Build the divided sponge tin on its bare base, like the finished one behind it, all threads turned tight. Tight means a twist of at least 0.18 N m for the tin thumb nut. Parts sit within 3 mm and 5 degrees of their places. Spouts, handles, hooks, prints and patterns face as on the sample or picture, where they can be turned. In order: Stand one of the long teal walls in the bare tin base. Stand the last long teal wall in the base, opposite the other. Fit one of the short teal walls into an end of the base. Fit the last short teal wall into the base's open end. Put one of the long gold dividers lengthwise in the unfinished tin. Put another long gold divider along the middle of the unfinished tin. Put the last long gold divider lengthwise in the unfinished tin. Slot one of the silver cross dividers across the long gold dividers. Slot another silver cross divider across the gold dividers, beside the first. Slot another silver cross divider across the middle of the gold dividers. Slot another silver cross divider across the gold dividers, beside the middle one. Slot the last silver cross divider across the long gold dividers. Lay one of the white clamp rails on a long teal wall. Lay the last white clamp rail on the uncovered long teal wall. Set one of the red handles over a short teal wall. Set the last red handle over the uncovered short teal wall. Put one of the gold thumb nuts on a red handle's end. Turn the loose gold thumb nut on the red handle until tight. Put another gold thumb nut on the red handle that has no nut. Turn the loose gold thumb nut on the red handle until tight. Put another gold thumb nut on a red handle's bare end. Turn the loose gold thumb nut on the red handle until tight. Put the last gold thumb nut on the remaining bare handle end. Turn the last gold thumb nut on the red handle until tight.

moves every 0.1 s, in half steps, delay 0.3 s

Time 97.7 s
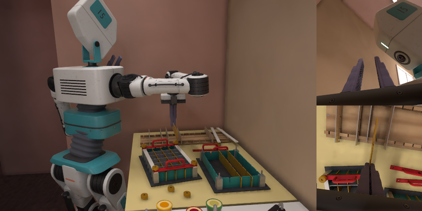C512 R522601561499600501600500507002e537540484 L445506585550426456424486437030e362612604

R564502407e439530439
R565502409e441506441
R566502407e443482448
R566504407e448468455
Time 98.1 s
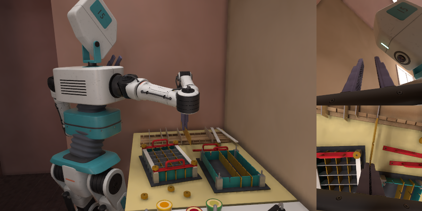C512 R536601541499600501600501507002e523551466 L445506585550426456424486437030e363613604

R565508409e456468465
R563514409e461484472
R561522412e467498479
R554536423e478500487
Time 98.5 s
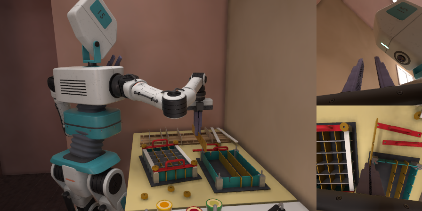C512 R550602521499600501600501507002e511546456 L445506585550426456424486436030e363612604

R544550435e487504493
R528552461e493506496
R513544484e498504500
R505524495e500502500
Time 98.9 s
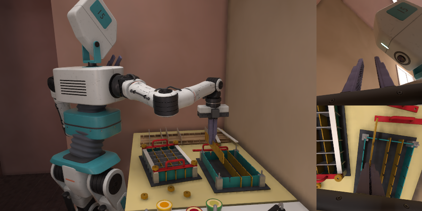C512 R562608503499600501600501507002e506546453 L445506585550426456424486436030e363613604

R500508500
hold
hold
hold
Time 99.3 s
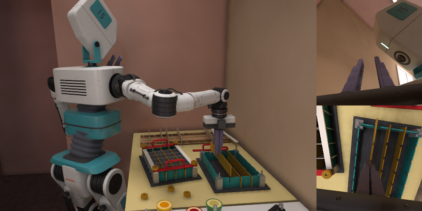C512 R565616499500600500600500507002e506547453 L445506585550426456424486436030e363613604

R500500500500498500500
R500504502
R500508502
R500508500
R500510500
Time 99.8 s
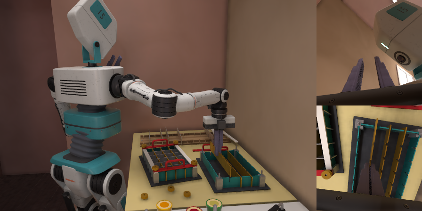C512 R565616499500600500600500508002e506547453 L445506585550426456424486437030e363613604

R500510500
R500510500
R500510500
R500510500
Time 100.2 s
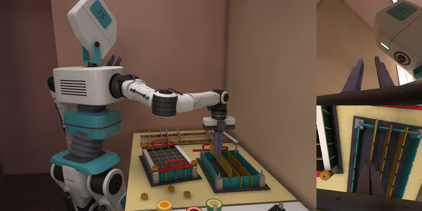C512 R565618500500600500600500508002e506547453 L445506585550426456424486437030e363613604

R500510500
R500512500
R500512500
R500510500
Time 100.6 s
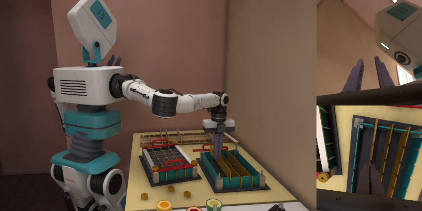C512 R565621500500600500600500508002e506547453 L445506585550426456424486437030e363613604

R500510500
R500510500
R500510500
R500510500
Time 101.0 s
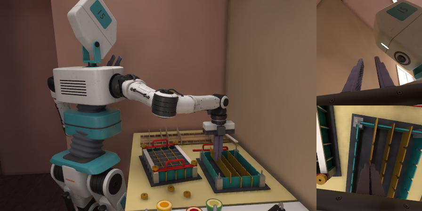C512 R565623500500600500600500508002e506547453 L445506585550426456424486437030e363613604

R500510500e502508502
R500510500
R500510500
R500510500
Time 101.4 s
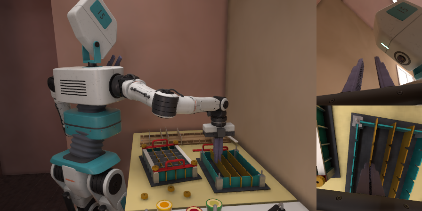C512 R565626500500600500600500508002e506547453 L445506585550426456424486436030e363613604

R500510500
hold
hold
hold
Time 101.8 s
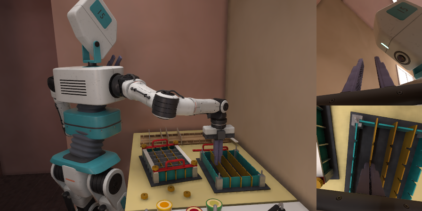C512 R565628500500600500600500508002e507548453 L445506585550426456424486436030e363612604

hold
hold
hold
hold
hold
R500500500500500500518
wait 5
R500490500
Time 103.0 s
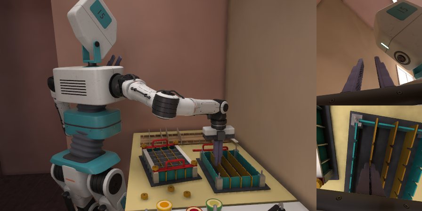C512 R565628500500600500600500508017e507548453 L445506585550425456424486437030e363612604

R500470500
R501454515
R503446537
R507452567e540498524
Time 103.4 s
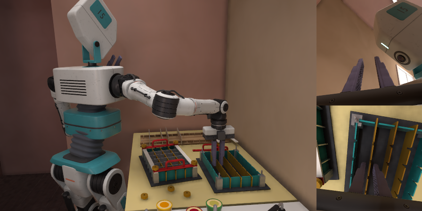C512 R565626500500600500600500508020e506547453 L445506585550426456424486437030e363612604

R509468587e559498541
R510480600e567492550
R510488602e570488559
R510494602e563486560
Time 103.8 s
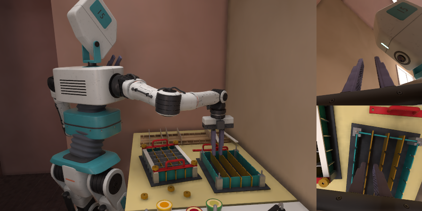C512 R566616510500600500600500508020e514546458 L445506585550425456424486436030e363613604

R510498604e562488568
R510498604500500500500
R512498604
R510500602
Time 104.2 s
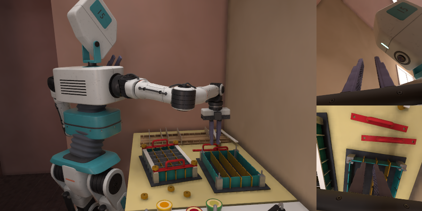C512 R568614532500600500600500508020e529543472 L445506585550425456424486436030e362612604

R510500602
R510500602
R512500604
R510500604
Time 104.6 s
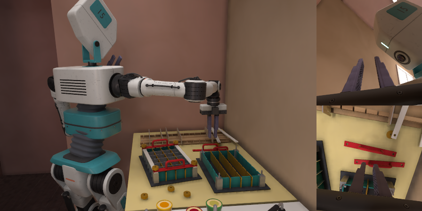C512 R570614555499600499600501508020e540539490 L445506585550425456424486436030e362612604

R510502604502502498500
R510504604
R512504602
R511506598500500500500
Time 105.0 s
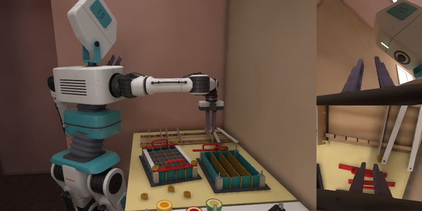C512 R572614578499600499600501508020e546537512 L445506585550425456424486436030e362612604

R510510592e487500604
R508516573
R505522546
R502522521
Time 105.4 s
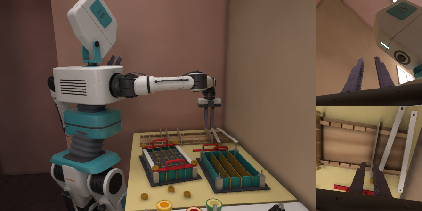C512 R574615600499600499600501507020e545537535 L445506585550425456424486436030e362612604

R503510507
hold
hold
R502510498
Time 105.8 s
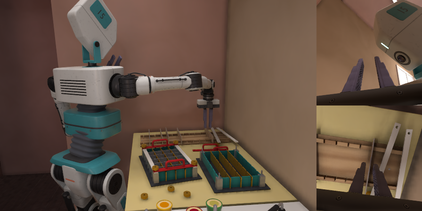C512 R575619609499600499600501507020e543539543 L445506585550425456424486437030e363613604

R502522498502500498500
R500532500
R500532500
R500526500
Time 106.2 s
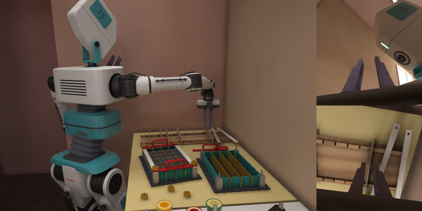C512 R575621609500600500600500507020e543540542 L445506585550426456424486436030e363613604

R500516500
R500508500
hold
hold
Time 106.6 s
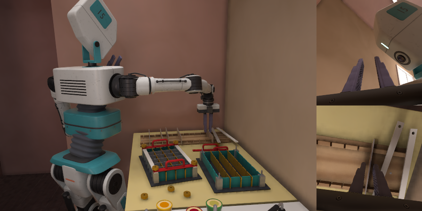C512 R575627609500600500600500507020e543542543 L445506585550426456424486436030e363613604

R500500500500500500480
hold
hold
hold
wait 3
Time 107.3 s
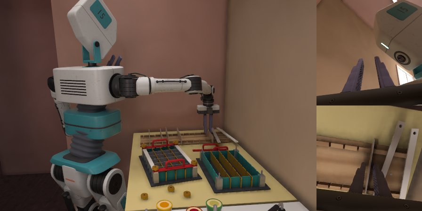C512 R575627609500600501600500507015e543542543 L445506585550426456424486437030e363613604

hold
R500478498
R500454498500502500500
R502432490500508500500
R501422474500514500500
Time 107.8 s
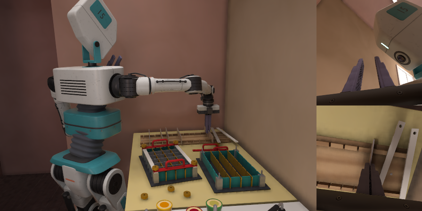C512 R575627609500600500600500507001e543542542 L445506585550426456424486437030e363613604

R504434442500522500500
R504456411500530500500
R505476393498532502500
R506488391500532502500
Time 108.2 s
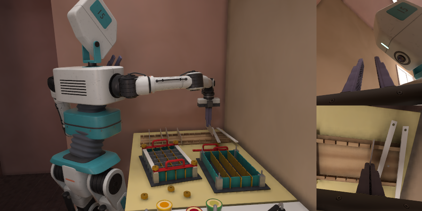C512 R576612605501600501600499499001e545535533 L445506585550425456424486437030e363613604

R505494393500534502500
R506496391500534502500
R504498391498534502500
R504500391498534500500
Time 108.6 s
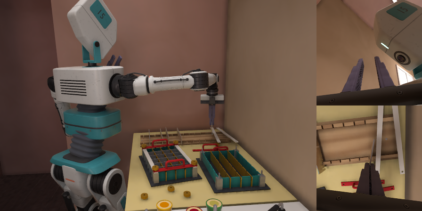C512 R577607582501600501597499475001e545535510 L445506585550426456424486437030e363613604

R506500391500532500500
R506500389500532502500
R506500391498534502500
R506500391498534500500e455524432
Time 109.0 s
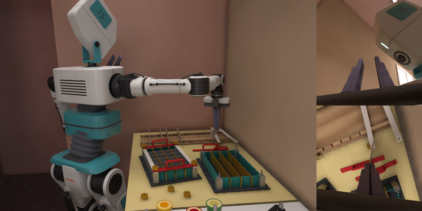C512 R578607558501600501587499451001e540539489 L445506585550426456424486437030e363613604

R506500391500534500500
R504500391500532502500
R506500391498532502500
R506500391498534500500e454518454
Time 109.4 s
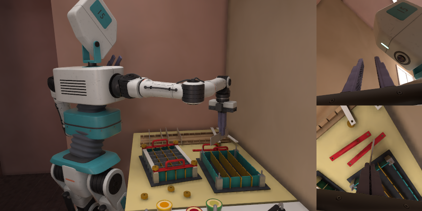C512 R579607534501600501572500430001e530544473 L445506585550426456424486437030e363612604

R506502391498534500500e453518458
R506504391500534500500e458514465
R506506391500532500500e461510470
R505510393498532500500e464510474
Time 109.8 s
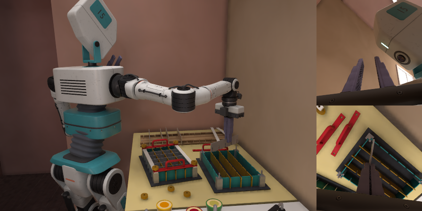C512 R581607507501600500549500413001e520548463 L445506585550426456424486437030e363612604

R504518399498534500500e471508480
R506526411498534500500e476506485
R504532438500530500500
R502532468500524500500
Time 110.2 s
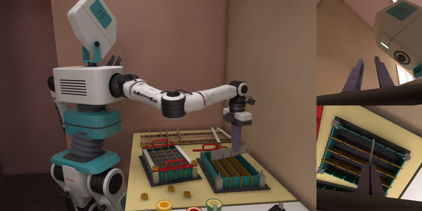C512 R582609486501600500529500404001e512550457 L445506585550425456424486437030e363613604

R500520488498514500500
hold
R500500500
hold
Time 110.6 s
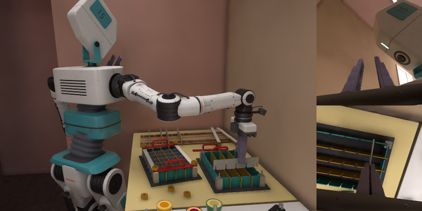C512 R582615474500600500508500400001e509551456 L445506585550426456424486436030e363612604

hold
R502502500
R502504502
R502506502502500502500
R502510500
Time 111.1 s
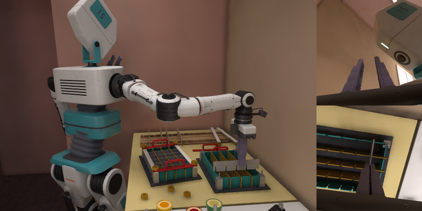C512 R583616474500600500507500400001e510551456 L445506585550426456424486436030e363612604

R500512500
R500510500
R500510500
R500510500
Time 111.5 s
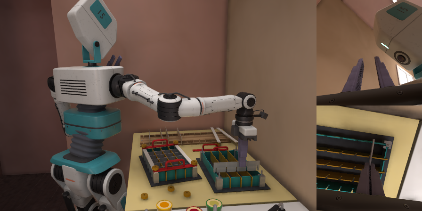C512 R583618474499600500508500400001e510551456 L445506585550426456424486436030e363612604

R500510500
R500510500
R500512500
R500512500
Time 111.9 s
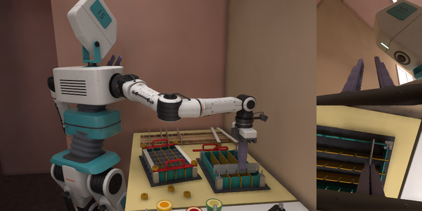C512 R583620474499600500508500400001e510551456 L445506585550426456424486437030e363612604

R500510500
R500510500e498512502
R500510500e498510502
R500510500
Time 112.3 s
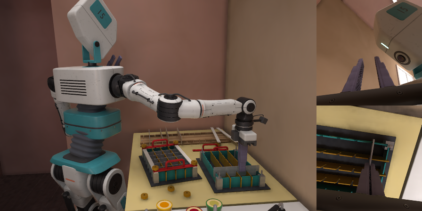C512 R583623474499600500507500400001e510552456 L445506585550426456424486436030e363612604

R500510500
R500512500
R500512500
R500510500
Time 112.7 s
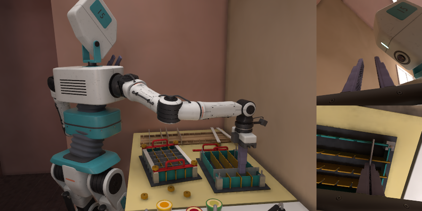C512 R583625474499600500507500400001e510553457 L445506585550426456424486436030e362612604

R500510500
R500510500
R500506500
hold
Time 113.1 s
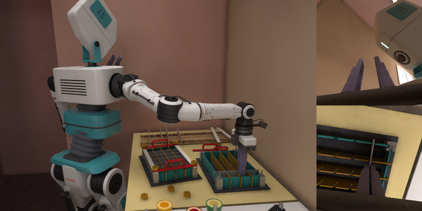C512 R583628474499600500507500400001e510553457 L445506585550426456424486436030e362612604

hold
R500500500500500500500
hold
hold
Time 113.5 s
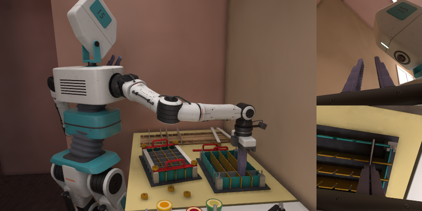C512 R583628474500600500507500400001e510553457 L445506585550425456424486436030e362612604

hold
R500500500500500500519
hold
hold
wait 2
